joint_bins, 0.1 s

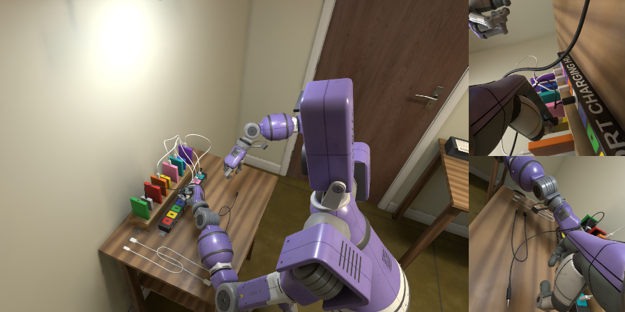R joints 97 75 -81 102 114 -53 -56, 464 -273 118, 1 3 -100, 35 94 4, 16, tips 17 26 107, 17 69 108, 6 44 74, -10 40 66. L joints 60 11 -52 86 0 -20 -39, 624 -97 94, 94 -5 -34, -1 99 -17, 2, tips 14 -37 124, 17 -54 125, 7 -53 125, -10 -43 56. Torso joints 401. Base. Camera 177 598 1049, 24 -71 -66, -92 -38 8

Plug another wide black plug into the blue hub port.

128 128 128 128 128 128 128 42 128 128 128 128 128 128 128 128 128 128 128 128 134 131 120 127 134 126 126 0 128 128 128 128 128 128 128 128 128 128 128 128 128 128 128 128
